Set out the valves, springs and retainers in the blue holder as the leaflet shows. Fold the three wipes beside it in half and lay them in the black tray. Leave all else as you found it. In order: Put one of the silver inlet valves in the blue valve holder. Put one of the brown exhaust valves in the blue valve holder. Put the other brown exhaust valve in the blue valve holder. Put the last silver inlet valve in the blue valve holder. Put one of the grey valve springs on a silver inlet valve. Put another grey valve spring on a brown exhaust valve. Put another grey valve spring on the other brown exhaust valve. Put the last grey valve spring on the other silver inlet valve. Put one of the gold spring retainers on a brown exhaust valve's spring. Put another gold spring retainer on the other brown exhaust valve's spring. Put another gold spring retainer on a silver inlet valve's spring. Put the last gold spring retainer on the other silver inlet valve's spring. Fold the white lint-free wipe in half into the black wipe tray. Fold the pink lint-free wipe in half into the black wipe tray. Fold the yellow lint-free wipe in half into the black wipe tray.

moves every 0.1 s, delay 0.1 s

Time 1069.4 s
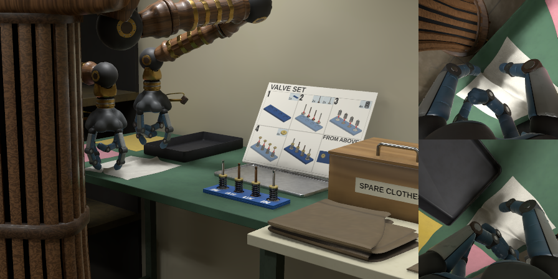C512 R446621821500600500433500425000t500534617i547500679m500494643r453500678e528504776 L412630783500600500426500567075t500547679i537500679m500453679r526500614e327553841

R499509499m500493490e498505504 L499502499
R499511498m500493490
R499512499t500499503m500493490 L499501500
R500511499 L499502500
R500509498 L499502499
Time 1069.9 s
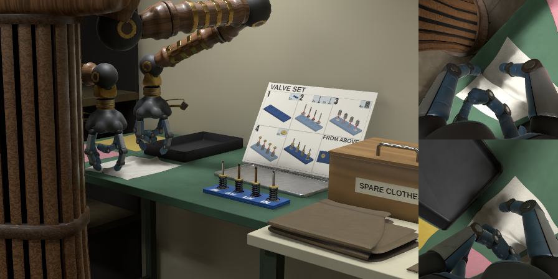C512 R446627821500600500433500425000t500534616i547500679m500494641r453500678e527509777 L412631783500600500426500567075t500547679i537500679m500453679r526500614e326554841

R499506499t500500504m500493490 L499502499
R499504499m500494490 L499502499
R499504499t500500505 L498502499
R499505499t500500506 L498502500
R499505499 L499502500
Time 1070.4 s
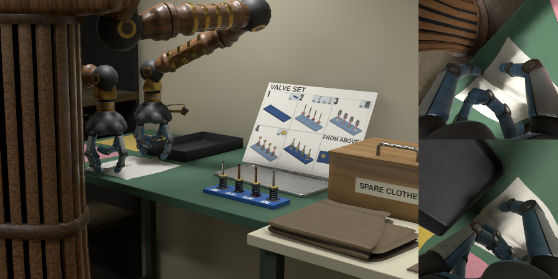C512 R447630821500600500433500425000t500534615i547500679m500493639r453500678e527511778 L412632783500600500426500567075t500547679i537500679m500453679r526500614e326555841

R499504499m500494491
R499504500t500499504m500494491 L499501499
R499504500t500499503 L499502499
R499503499 L499502499
R498502499t500500504
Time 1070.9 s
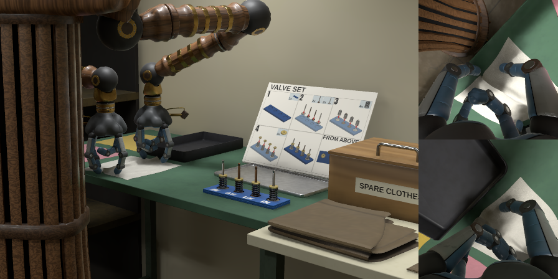C512 R447634821500600500433500425000t500534615i547500679m500494640r453500678e527514778 L412634783500600500426500567075t500547679i537500679m500453679r526500614e326556841

Rt500500505
R499500499t500500506m500494491
hold
hold
hold
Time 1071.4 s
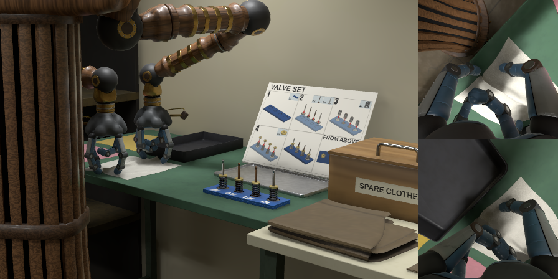C512 R447634821501600500433500425000t500535616i547499679m500494640r453500678e527514779 L412634783500600500426500567075t500548679i537500679m500453679r526500614e326556841

Rt500499504m500494491
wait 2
Lt500492500m500507500
Rt500499505 Lt500489501m500506501
Rt500500506m500494491 Lt500488500m500507501
Lm500508500
Lm500509499
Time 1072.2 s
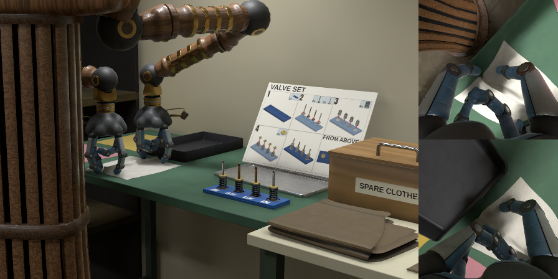C512 R447634821500600500433500425000t500535615i547499679m500494639r453500678e527514778 L412633783501600500426501567060t500536679i537500679m500456680r526500614e326556841

hold
Rt500499504m500494491
Rm500494491
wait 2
Rt500499505i496501500r505500500
Rt500499506i494501501r506500501
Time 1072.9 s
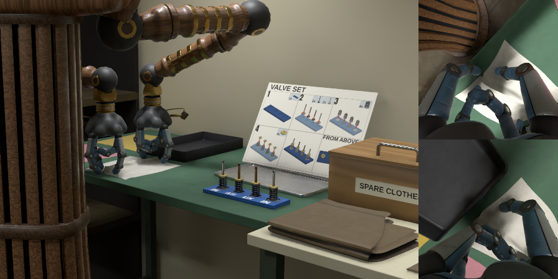C512 R447634821500600500433500425000t500535615i547499679m500494639r453500678e527514778 L412634783501600499426501567053t500534679i537500679m500462680r526500614e326556841

hold
Ri493501501m500494492r506500502
Ri492501500r506500501
Rt500499504i491501499r506499501
Ri492500498r508499499
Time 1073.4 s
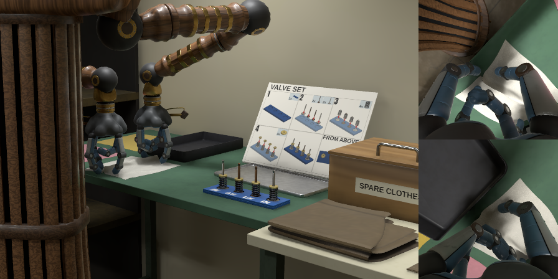C512 R446633821500600500433500425000t500535616i540500680m500494640r460500681e527514778 L412634783501600499426501567053t500534679i537500679m500462680r526500614e326556841

Rr510499498
R500502498r513500496
Rt500500505i499500500m500494491r512500495
Rt500500506r507500496
Rr497500500
